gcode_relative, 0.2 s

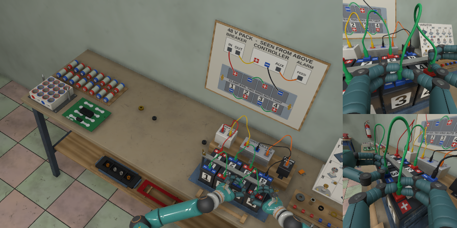R 582 -39 155, 69 67 -27, 72 -69 10, 3, tips 0 -12 128, 12 8 130, -12 8 131. L 600 32 154, 82 -54 -19, -56 -83 -2, 3, tips 0 11 130, 12 -8 130, -12 -11 132. Base. Camera -419 133 1603, 66 16 -73, 29 -95 5

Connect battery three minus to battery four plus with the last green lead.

T1 G91 G1 X-0.1 Y0.0 Z8.0 A0.0 B0.0 C0.0 S0.0
T2 G91 G1 X-0.2 Y0.0 Z7.7 A0.0 B0.0 C0.0 S0.0
